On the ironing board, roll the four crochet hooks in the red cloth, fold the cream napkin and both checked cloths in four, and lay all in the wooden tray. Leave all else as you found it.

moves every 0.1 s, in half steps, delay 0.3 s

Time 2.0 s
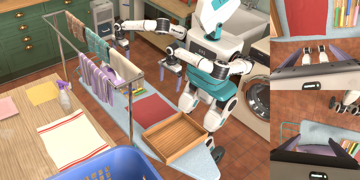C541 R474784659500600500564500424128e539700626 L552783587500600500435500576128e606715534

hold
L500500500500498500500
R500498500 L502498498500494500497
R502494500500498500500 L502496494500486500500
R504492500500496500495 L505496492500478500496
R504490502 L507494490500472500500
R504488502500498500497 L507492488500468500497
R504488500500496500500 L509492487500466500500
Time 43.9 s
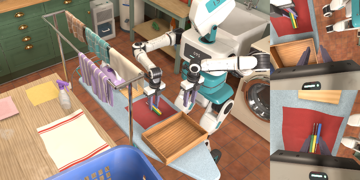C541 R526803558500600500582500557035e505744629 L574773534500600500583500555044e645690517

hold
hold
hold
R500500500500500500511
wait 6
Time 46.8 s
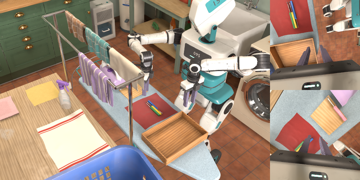C541 R513790579500600499529501596039e497739649 L574773534500600500583500555044e646690517

R475502542502468500500
R475502544502468500500
R475502544500468500500
R475502544500468500497
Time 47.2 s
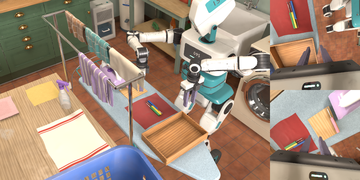C541 R508790588500600499504501600035e495740659 L574773534500600500583500555044e646690517

R475504544500468500500
R475504542500466500496
R475504540500466500500
R477506538502468500500
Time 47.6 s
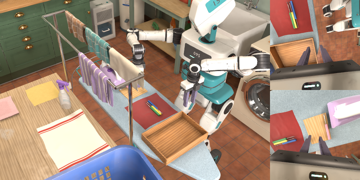C541 R502790598500600499479501598035e495741670 L574773534500600500583500555044e646690517

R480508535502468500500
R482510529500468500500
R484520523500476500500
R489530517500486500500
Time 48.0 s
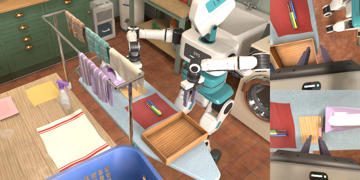C541 R497791606500600499458501591031e496742679 L574773534500600500583500555044e646690517

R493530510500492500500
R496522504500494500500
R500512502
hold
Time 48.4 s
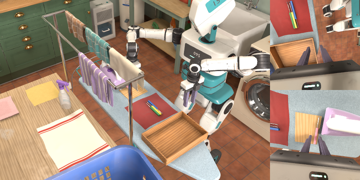C541 R494797612500600499441501581031e497744685 L574773534500600500583500555044e646690517

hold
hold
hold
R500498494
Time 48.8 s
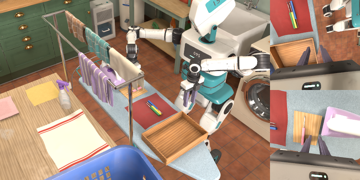C541 R493799612500600500439501580031e497745686 L574773534500600500583500555044e645690517

R503498486
R510496477
R514496469
R515498461502502502500
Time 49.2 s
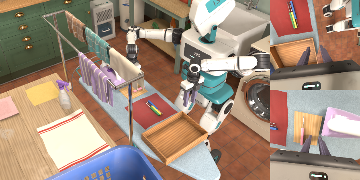C541 R494799611500600499440501580031e497745686 L574773534500600500583500555044e645690517

R513500459
R513502457
R513506461
R508516470e498496474
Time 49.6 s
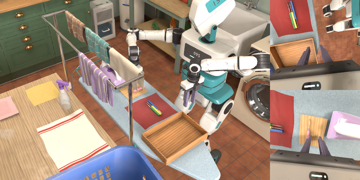C541 R496798604500600500440499580031e495745679 L574773534500600500583500555044e645690517

R505524484e499500486
R502520494e500506496
R500514498e500506500
R500508500e500506502 Le498498498
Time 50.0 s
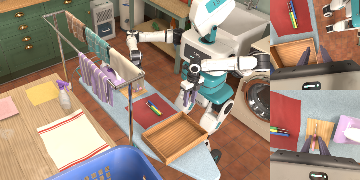C541 R499801596499600501440499580031e495745670 L574774534500600500583500555044e646690517

hold
hold
hold
R500500500500500500496
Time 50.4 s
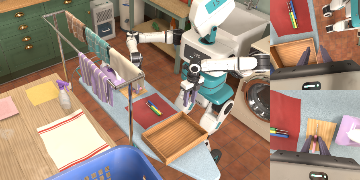C541 R499803596500600500440499580031e495746670 L574773534500600500583500555044e646691517

hold
hold
hold
R500500500500500500496
hold
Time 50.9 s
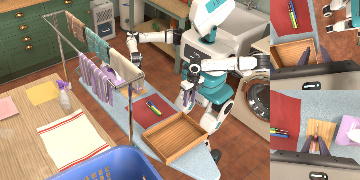C541 R499803596499600500440499580031e495746670 L574773534500600500583500555044e646691517

R500500500500500500496
hold
R500500500500500500496
hold
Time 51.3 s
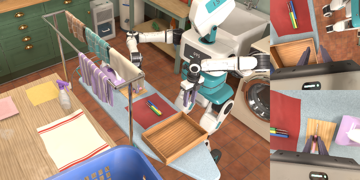C541 R499803596499600500440499580023e495746670 L574773534500600500583500555044e646691517

R500500500500500500496
hold
R500500500500500500497
hold
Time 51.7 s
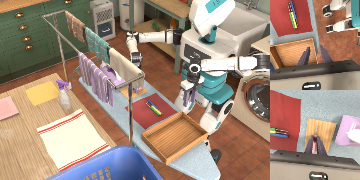C541 R499803596499600500440499580015e495746670 L574773534500600500583500555044e646691517

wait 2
R500494500500502500500
R500484498500504500500
R502470494500506500500
R505462490500510498500
R507466486500520498500
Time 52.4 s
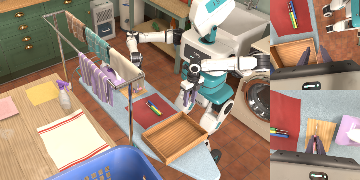C541 R499803596499600500441499581011e495746670 L574773534500600500583500555044e646691517

R511476483500528500500
R514482477500532500500
R518486473500534500500
R520488469500536500500
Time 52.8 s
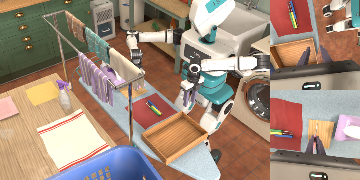C541 R500796594501600500449500586011e495743667 L574773534500600500583500555044e646691517

R522488467500534500500
R524488466500534500500e504478466
R525492464498534500500e506466466
R523494464498536500500
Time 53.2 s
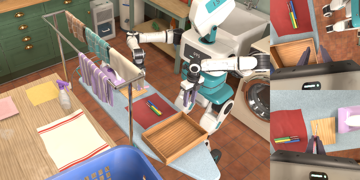C541 R504792588500600500473500596011e495742661 L574773534500600500583500555044e646691517

R522494466500536500500
R524496468500534500500
R524498468500534500500
R522500469500534500500
